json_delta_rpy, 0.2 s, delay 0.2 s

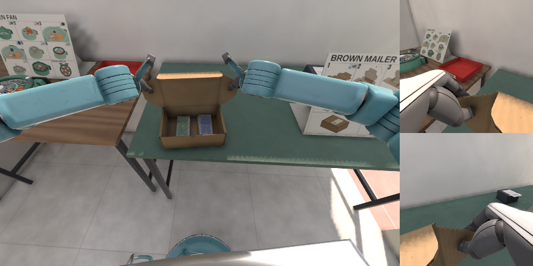R 620 -164 174, 50 39 -77, 62 -79 0, 0, tips 13 39 124, 20 50 125, 5 56 127. L 628 130 176, 48 -42 -77, -65 -76 0, 0, tips 13 -40 123, 21 -51 124, 4 -58 126. Base. Camera 165 -7 514, 60 -6 -80, -9 -100 0

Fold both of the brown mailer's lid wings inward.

{"right": {"position": {"x": -5.5, "y": 16.8, "z": -0.6}, "rotation": {"roll": 0.3, "pitch": -0.7, "yaw": -3.0}, "index": {"index_x": -0.3, "index_y": -1.9, "index_z": -0.7}}, "left": {"position": {"x": -6.8, "y": -16.4, "z": -0.3}, "rotation": {"roll": -0.4, "pitch": -0.6, "yaw": 2.5}, "thumb": {"thumb_x": 1.1, "thumb_y": 1.8, "thumb_z": 1.6}}}
